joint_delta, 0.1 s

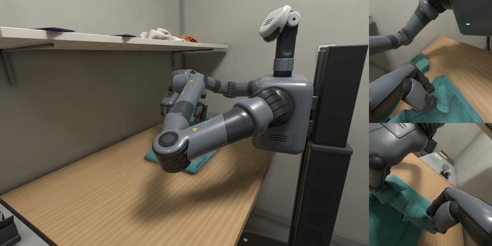R joints 62 53 -43 112 94 -73 -14, 526 -23 960, 0 0 -100, 15 99 0, 2, tips 16 34 124, 24 51 125, 6 53 125, -13 48 122. L joints 52 52 -35 137 96 -78 -10, 368 -5 961, -1 0 -100, 15 99 0, 2, tips 15 -31 124, 24 -50 125, 6 -50 125, -13 -49 121. Torso joints 553. Base. Camera 58 835 1251, 40 -86 -31, -91 -41 -3

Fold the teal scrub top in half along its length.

R511480492487499496493498t507543478i498475487m500486492r501499500 L489518512508507504499498t507458480i498525487m500514492r501502499 B500500491
